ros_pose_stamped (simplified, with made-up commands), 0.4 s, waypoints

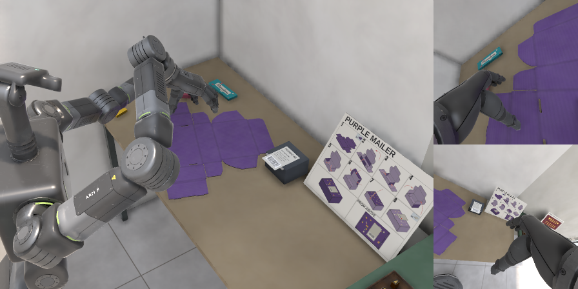R 433 63 1289, 0 0 -100, 100 0 0, 96, tips 15 -12 123, 21 106 124, 4 106 125, -13 107 122, -28 104 102. L 524 656 830, -6 -7 -100, -91 -40 9, 96, tips 15 12 123, 21 -106 124, 4 -106 125, -13 -107 122, -28 -104 102. Base. Camera 215 -1039 2166, 19 72 -67, 97 -26 0
right_pose: {position: {x: 0.4328, y: 0.0630, z: 1.2890}, orientation: {x: 0.707, y: 0.707, z: -0.001, w: 0.001}}
right_gripper: {position: 0.0960}
right_thumb: {thumb_x: 0.0149, thumb_y: -0.0120, thumb_z: 0.1231}
right_index: {index_x: 0.0211, index_y: 0.1056, index_z: 0.1242}
right_middle: {middle_x: 0.0039, middle_y: 0.1063, middle_z: 0.1253}
right_ring: {ring_x: -0.0126, ring_y: 0.1067, ring_z: 0.1216}
right_little: {little_x: -0.0282, little_y: 0.1043, little_z: 0.1022}
left_pose: {position: {x: 0.5237, y: 0.6558, z: 0.8299}, orientation: {x: 0.838, y: -0.544, z: -0.007, w: 0.049}}
left_gripper: {position: 0.0960}
left_thumb: {thumb_x: 0.0151, thumb_y: 0.0120, thumb_z: 0.1231}
left_index: {index_x: 0.0211, index_y: -0.1057, index_z: 0.1242}
left_middle: {middle_x: 0.0040, middle_y: -0.1062, middle_z: 0.1253}
left_ring: {ring_x: -0.0125, ring_y: -0.1069, ring_z: 0.1215}
left_little: {little_x: -0.0281, little_y: -0.1044, little_z: 0.1022}
base: {forward: 0.0000, left: 0.0000, turn_left: 0.000}

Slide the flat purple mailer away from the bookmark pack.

right_pose: {position: {x: 0.4328, y: 0.0630, z: 1.2891}, orientation: {x: 0.707, y: 0.707, z: -0.001, w: 0.001}}
left_pose: {position: {x: 0.5190, y: 0.6519, z: 0.8030}, orientation: {x: 0.838, y: -0.544, z: -0.009, w: 0.045}}
